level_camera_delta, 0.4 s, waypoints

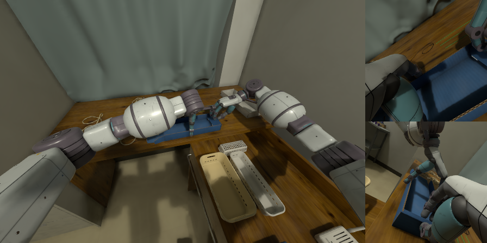R 212 460 585, -36 93 -5, -92 -36 -12, 10, tips 21 47 149, 30 76 152, 6 80 153. L 31 477 539, 1 100 0, 23 0 -97, 119, tips 21 15 151, 30 -131 153, 6 -127 155. Base. Head -9 40. Camera 610, 0 64 77, 100 0 0

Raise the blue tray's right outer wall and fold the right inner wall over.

R500512497505494467490t502501501i500497500m500497500 L500503500500500500489t503458505i499530506m500511501 B500500500
